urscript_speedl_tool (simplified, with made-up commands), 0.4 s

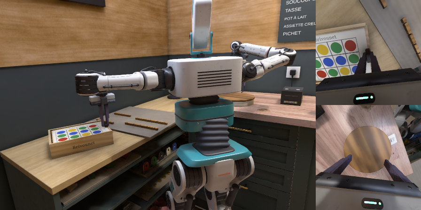R 513 244 1405, 0 100 0, -97 0 -26, 128. L -314 376 1099, 0 100 0, 88 0 48, 15. Base. Camera 457, -1 25 97, 100 5 0

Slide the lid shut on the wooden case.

right: speedl(in_tool([0.000, 0.000, 0.000, 0.00, 0.00, 0.00]), a=5)
right: rq_move(0)
left: speedl(in_tool([-0.001, -0.011, 0.001, -0.01, 0.00, 0.00]), a=5)
left: rq_move(195)
set_base([0.000, 0.000, 0.000])
